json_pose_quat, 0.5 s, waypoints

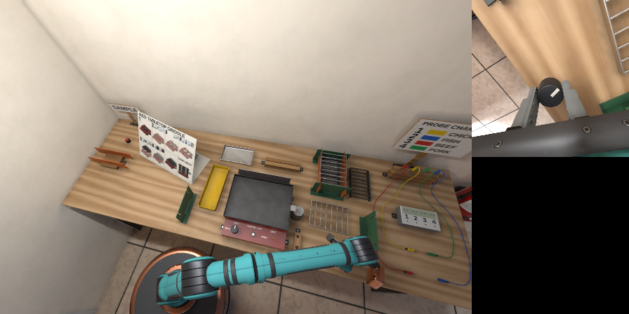R 456 -731 929, 0 0 -100, 98 -18 0, 35. Base. Camera 240 -417 1957, 46 24 -86, 35 -94 -7
{"arm": {"position": [0.456, -0.731, 0.929], "rotation": [0.001, -0.767, -0.641, 0.001], "gripper": 0.035}, "base": [0.000, 0.000, 0.000]}

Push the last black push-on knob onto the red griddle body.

{"arm": {"position": [0.443, -0.530, 0.999], "rotation": [-0.002, -0.844, -0.537, -0.001], "gripper": 0.000}}
